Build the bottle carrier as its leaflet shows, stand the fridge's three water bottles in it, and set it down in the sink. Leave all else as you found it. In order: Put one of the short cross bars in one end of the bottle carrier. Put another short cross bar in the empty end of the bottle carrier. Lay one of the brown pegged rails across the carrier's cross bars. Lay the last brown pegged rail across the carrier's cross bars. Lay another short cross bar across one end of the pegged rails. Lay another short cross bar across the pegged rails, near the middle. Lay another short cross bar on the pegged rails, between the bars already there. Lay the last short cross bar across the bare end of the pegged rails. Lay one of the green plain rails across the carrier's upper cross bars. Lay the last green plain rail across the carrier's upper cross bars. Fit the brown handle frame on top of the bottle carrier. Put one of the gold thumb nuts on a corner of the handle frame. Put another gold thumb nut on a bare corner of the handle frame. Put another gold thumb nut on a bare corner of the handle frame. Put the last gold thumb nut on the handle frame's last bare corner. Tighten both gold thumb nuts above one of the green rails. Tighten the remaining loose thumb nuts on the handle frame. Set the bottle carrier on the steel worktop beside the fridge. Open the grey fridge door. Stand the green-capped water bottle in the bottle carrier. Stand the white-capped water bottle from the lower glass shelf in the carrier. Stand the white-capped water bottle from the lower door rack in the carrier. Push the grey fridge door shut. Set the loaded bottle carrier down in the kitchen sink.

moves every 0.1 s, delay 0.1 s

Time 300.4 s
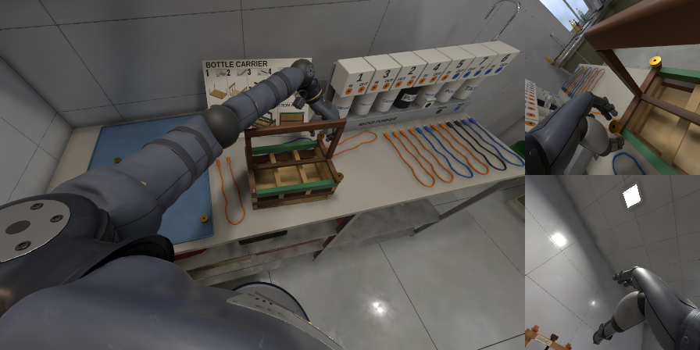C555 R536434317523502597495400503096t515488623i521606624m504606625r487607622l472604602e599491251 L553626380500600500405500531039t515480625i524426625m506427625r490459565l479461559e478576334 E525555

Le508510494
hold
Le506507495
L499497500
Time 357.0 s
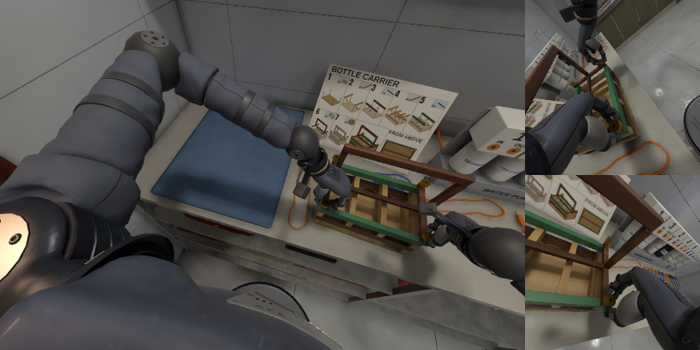C555 R608627291500600500574500567018t515530624i523564625m506562625r490542557l478541551e636568208 L546627315499600500404499528018t515470625i524438625m506437625r490457556l478458551e454545342 E525555

R500500501499528499500 L500500501500529500500e498543499
R500500501499536500500 L500500500500538500500e508549496
R500500500500541500500 L500500500499544500500
R500500500500530499500 L500500499499532500500
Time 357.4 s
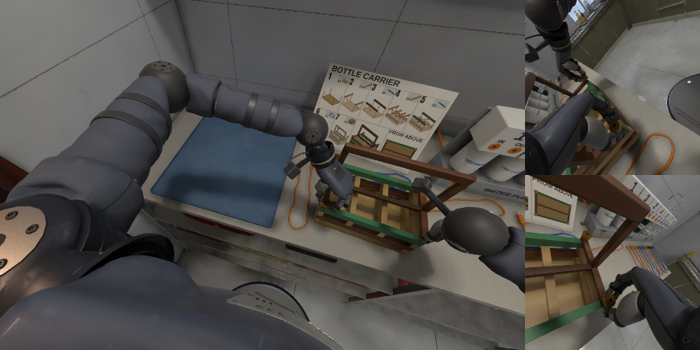C555 R608627291500600500596500529018t515530624i523564625m506562625r490542556l478541551e635574220 L547627315499600501426499567018t516470625i524438625m506437625r490457556l478458551e455561341 E525555

R500499500
R500499499499502500500 L500500499500503500500
hold
Rt500511497r500501500
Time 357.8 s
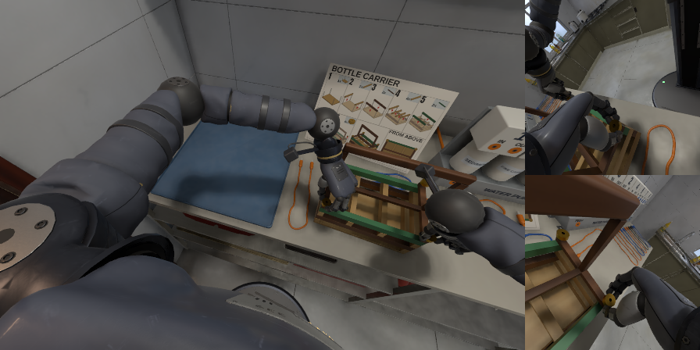C555 R608627291501600500600499503018t515530624i523564625m506562625r490542556l478541551e632578227 L547627315500600500448500585018t516470625i524438625m506437625r490457556l478458551e460565340 E525555

Rt500509498i500495499m500495498 Lt499490497i499505499m500504499
R500499501500499500500t500503499i500498499m500498499 L500500500500499501500t500496499i500502499m500502499
R500500501500497500500t500499500i500501500m500501500r500499500 L500500500500497501500t500501500i500499500m500499500
R500500501500492500500t500498500i500502500m500502500 L500500501500492500500t500502500i500498500m500498500
